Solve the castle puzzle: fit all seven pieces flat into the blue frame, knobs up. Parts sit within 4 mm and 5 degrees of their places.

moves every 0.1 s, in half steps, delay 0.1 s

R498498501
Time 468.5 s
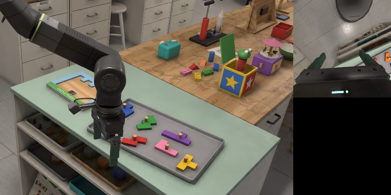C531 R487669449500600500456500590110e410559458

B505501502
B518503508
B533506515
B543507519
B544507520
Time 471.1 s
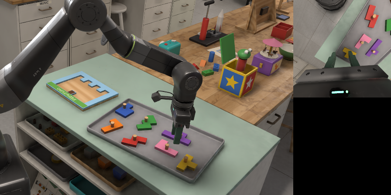C531 R548697505499600499499501600033e471592497

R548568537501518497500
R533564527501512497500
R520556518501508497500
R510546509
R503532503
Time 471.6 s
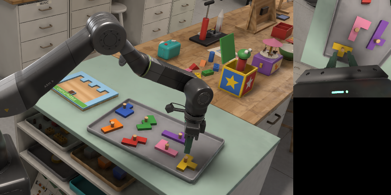C531 R558714513499600500512501599033e481606502

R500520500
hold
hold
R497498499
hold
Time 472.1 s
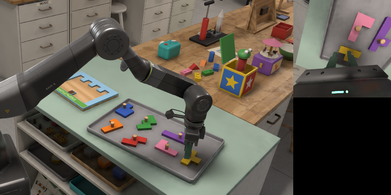C531 R558718513500600500512500599033e482608502

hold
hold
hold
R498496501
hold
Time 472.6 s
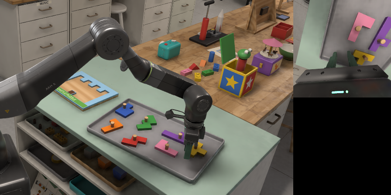C531 R558718513500600500512500599033e482608502

hold
R497498499
hold
R500498504
R506496515
R516496532
R527498549
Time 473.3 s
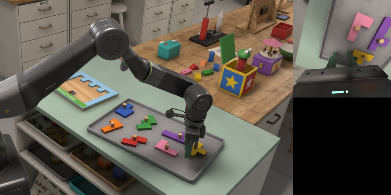C531 R560717515500600500512500599033e482610504

R532498561
R532498561
R528498551
R523500540
R517502530
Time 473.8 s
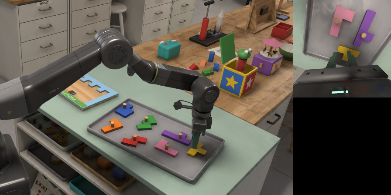C531 R568718530500600500512500599033e485622511

R508502520
R504500509
R501500502
hold
R498498501
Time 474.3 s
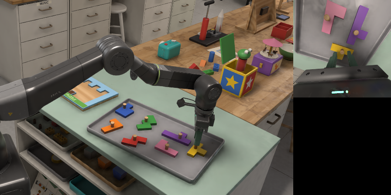C531 R570718534500600500512500599033e486626513

hold
R498502501
R500510500
R500518500
R497522499
R497520499
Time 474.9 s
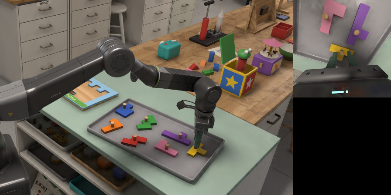C531 R570722534500600500512500599033e487628513

R497514499
R498508501
hold
hold
R497496499500500500467
hold
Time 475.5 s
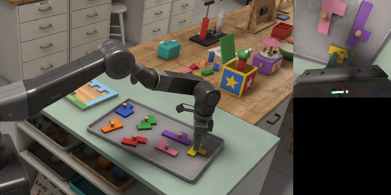C531 R570724534500600500512500599033e487629513

R499498498
hold
hold
hold
hold
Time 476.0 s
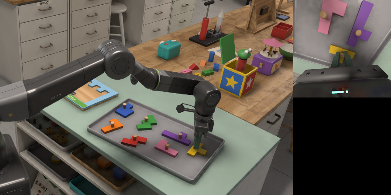C531 R570724534500600500512500599014e487629513

hold
R498482501
R496464502
R488438507
R476422516500502500500
R450426542500504500500
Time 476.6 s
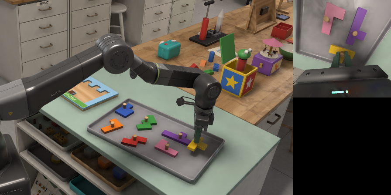C531 R568712536500600500513500599014e484621513

R421446565500504500500
R406470580500504500500
R400488583501506502500
R400498583501506502500
R400498583500506500500
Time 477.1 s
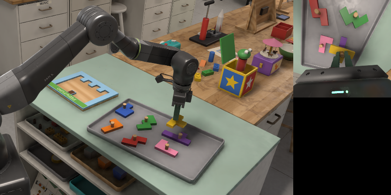C531 R544705556500600500517500598014e468604523

R400498583
R400498583501504502500
R402498582501506502500
R402498582500506500500
R402498582500506500500
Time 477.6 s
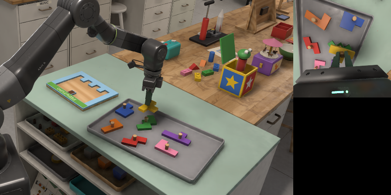C531 R517705579500600500522500597014e452597534

R400498583
R402498582503504501500
R402498582503506501500
R402498582500506500500
R402498582500506500500
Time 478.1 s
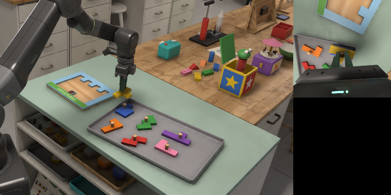C531 R489705602500600500527500596014e437596544

R403498579501506502500
R407498578501504502500
R413504573502504499500
R422512563502504499500
R438524549
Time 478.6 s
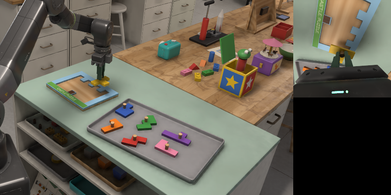C531 R465707622500600500532500595014e423601554

R453536537501502502500
R472540522
R488538507
R497530499
R499520498
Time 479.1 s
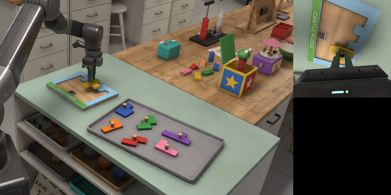C531 R458717628499600500533500595014e421608560

R499508498
hold
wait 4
R500496496
hold
hold
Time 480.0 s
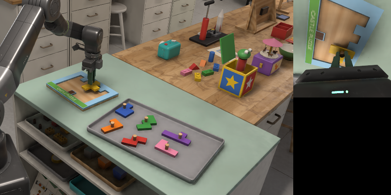C531 R458718628499600500533500595014e421608560

hold
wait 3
R500502496
R502504495
R502504495
R501506497
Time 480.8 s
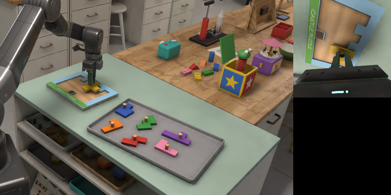C531 R459719628499600500532500595014e421609560

R501510497
R501512497
R499512498
R500510500
hold
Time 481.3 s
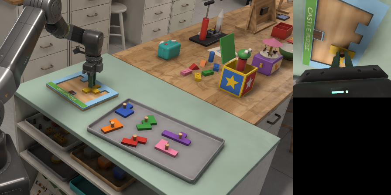C531 R459723628499600500533500595014e422611561

hold
hold
R501500497500500500519
hold
hold
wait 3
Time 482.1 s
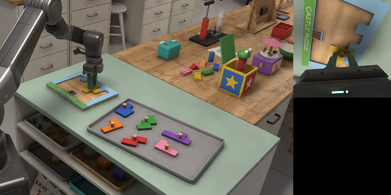C531 R459723628499600500533500595033e422611561

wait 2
R498484496
R500466496
R512444486
R529432471500502500500
R558442446500504500500
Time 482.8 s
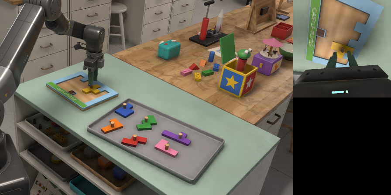C531 R462713625499600500533500594033e423604557

R581462425500504500500
R593482416500504500500
R591494417
R583502424500502500500
R576506432499504498500
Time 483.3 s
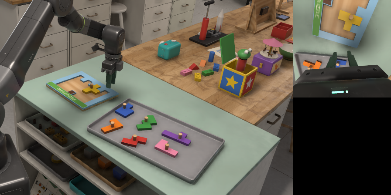C531 R486708605499600500536500593033e436598546

R562514442
R550522453500502500500
R533532469
R518534482
R507526491
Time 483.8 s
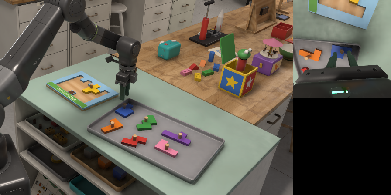C531 R498715594499600500538500593033e444601543

R500518496
hold
hold
hold
R501508497
R501516497
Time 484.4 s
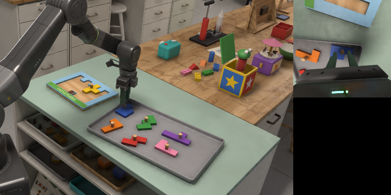C531 R498718594499600500538500593033e445602544

R501522497
R499522498
R499518498
R499510498
R498504496
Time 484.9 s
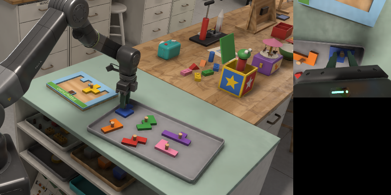C531 R498724594499600500538500593033e446605546

hold
hold
R499498498500500500467
hold
hold
hold
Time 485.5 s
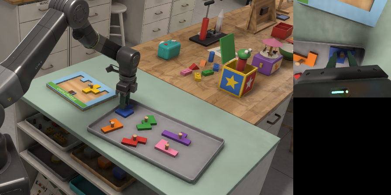C531 R498724594499600500538500593016e446606546

hold
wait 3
R499482498
R499464498
R493438499500494500500
R481422501500484500500
